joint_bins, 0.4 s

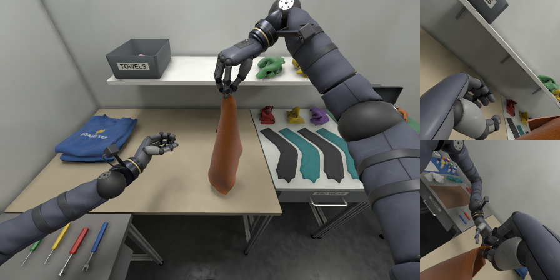R joints 92 19 -55 58 122 -101 -60, 547 -48 449, -10 23 -97, -40 88 25, 0, tips 17 42 124, 22 52 126, 3 45 124, -13 47 122, -28 49 110. L joints 26 58 -48 122 -17 -23 162, 544 128 266, 40 -91 -11, -92 -40 0, 25, tips 15 -29 123, 21 -68 124, 4 -70 125, -13 -71 122, -28 -73 109. Torso joints 739. Base. Head 0 43. Camera 133 0 656, 73 0 -68, 0 -100 0

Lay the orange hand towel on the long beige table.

127 129 128 130 128 129 129 0 128 128 128 128 128 128 128 128 128 128 128 128 128 128 128 190 118 81 92 193 175 80 86 127 143 131 128 121 130 128 125 129 128 128 128 128 128 128 129 128 128 128 128 128
